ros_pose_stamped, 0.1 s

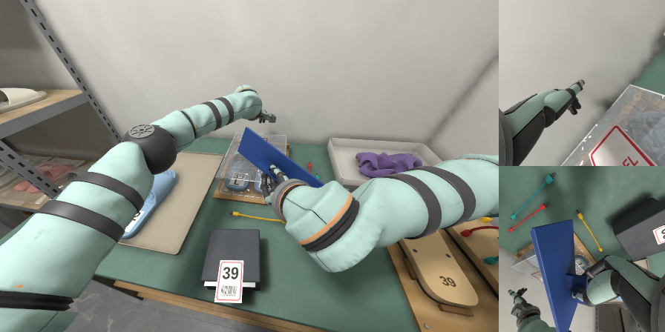R 465 32 1041, 96 29 4, -7 34 -94, 0, tips 13 32 104, 18 44 106, 3 45 105. L 788 102 964, 20 -1 -98, -98 8 -20, 0, tips 54 -81 67, 19 -68 88, 4 -71 93. Base. Head 11 30. Camera 195 18 1300, 72 17 -67, 19 -98 -4
right_pose: {position: {x: 0.4651, y: 0.0324, z: 1.0415}, orientation: {x: -0.478, y: 0.503, z: -0.320, w: 0.645}}
right_gripper: {position: 0.0000}
right_thumb: {thumb_x: 0.0129, thumb_y: 0.0324, thumb_z: 0.1040}
right_index: {index_x: 0.0177, index_y: 0.0440, index_z: 0.1056}
right_middle: {middle_x: 0.0035, middle_y: 0.0450, middle_z: 0.1049}
left_pose: {position: {x: 0.7879, y: 0.1021, z: 0.9638}, orientation: {x: -0.673, y: 0.733, z: -0.073, w: 0.072}}
left_gripper: {position: 0.0000}
left_thumb: {thumb_x: 0.0541, thumb_y: -0.0808, thumb_z: 0.0669}
left_index: {index_x: 0.0193, index_y: -0.0679, index_z: 0.0877}
left_middle: {middle_x: 0.0040, middle_y: -0.0707, middle_z: 0.0932}
base: {forward: 0.0000, left: 0.0000, turn_left: 0.000}
head: {pan: 0.198, tilt: 0.523}

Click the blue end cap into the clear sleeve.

right_pose: {position: {x: 0.4634, y: 0.0591, z: 1.0008}, orientation: {x: -0.555, y: 0.418, z: -0.301, w: 0.653}}
right_thumb: {thumb_x: 0.0187, thumb_y: 0.0678, thumb_z: 0.0817}
right_index: {index_x: 0.0152, index_y: 0.0172, index_z: 0.0887}
right_middle: {middle_x: 0.0043, middle_y: 0.0331, middle_z: 0.0982}
left_pose: {position: {x: 0.7881, y: 0.1016, z: 0.9639}, orientation: {x: -0.672, y: 0.733, z: -0.073, w: 0.072}}
left_middle: {middle_x: 0.0040, middle_y: -0.0706, middle_z: 0.0932}
base: {forward: 0.0000, left: 0.0001, turn_left: 0.000}
